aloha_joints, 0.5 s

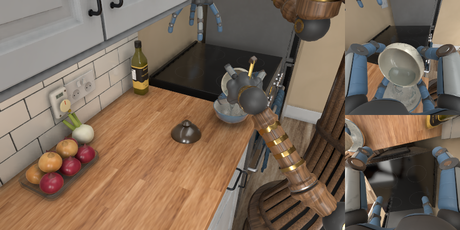R joints 92 106 -68 118 115 -99 133, 477 -489 1194, 3 2 -100, -20 -98 -3, 195, tips 0 -110 179, 109 0 179, 0 109 179, -109 0 179. L joints 30 38 -67 126 -88 72 -87, 403 -192 1057, -36 -88 -32, -81 12 57, 114, tips 0 63 179, 71 1 179, -1 -70 179, -62 0 179. Torso joints 270. Camera 940 661 1588, -24 -79 -57, -95 30 0
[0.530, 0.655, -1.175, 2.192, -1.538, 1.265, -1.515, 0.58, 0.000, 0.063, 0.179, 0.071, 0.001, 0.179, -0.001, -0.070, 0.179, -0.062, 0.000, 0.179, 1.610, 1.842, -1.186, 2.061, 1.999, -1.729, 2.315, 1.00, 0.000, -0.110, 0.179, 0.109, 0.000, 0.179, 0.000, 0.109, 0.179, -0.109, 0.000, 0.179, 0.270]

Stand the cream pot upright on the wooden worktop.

[0.596, 0.458, -1.171, 2.115, -1.376, 1.226, -1.645, 0.51, -0.001, 0.055, 0.177, 0.046, -0.003, 0.175, 0.003, -0.046, 0.175, -0.039, -0.002, 0.174, 1.610, 1.842, -1.187, 2.061, 1.998, -1.729, 2.315, 1.00, 0.000, -0.110, 0.179, 0.109, 0.000, 0.179, 0.000, 0.109, 0.179, -0.109, 0.000, 0.179, 0.270]
